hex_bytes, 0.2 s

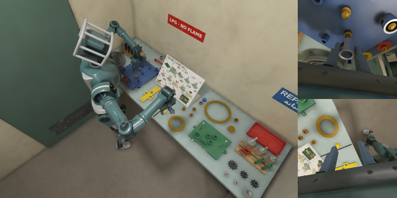R 93 980 559, 0 100 0, -85 0 -53, 46. L -170 1189 1205, -26 96 9, -32 1 -95, 33. Base. Camera 2153, -1 83 56, 100 2 0

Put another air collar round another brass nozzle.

8008008008008008009447FE7FF80A800800800BDC800800800
